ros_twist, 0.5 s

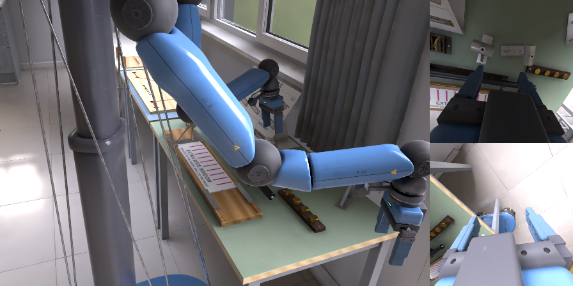R 618 -192 205, 0 0 -100, 0 -100 0, 94. L 385 416 196, 18 0 -98, 50 -86 9, 70. Base. Camera 255 -866 781, -6 88 -46, 100 9 4

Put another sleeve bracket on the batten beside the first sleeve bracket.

right_twist: {linear: {x: 0.000, y: 0.000, z: 0.000}, angular: {x: 0.00, y: 0.00, z: 0.00}}
right_gripper: {position: 0.094}
left_twist: {linear: {x: 0.229, y: -0.123, z: -0.031}, angular: {x: 0.06, y: -0.08, z: -1.03}}
left_gripper: {position: 0.070}
cmd_vel: {linear: {x: 0.000, y: 0.000}, angular: {z: 0.000}}
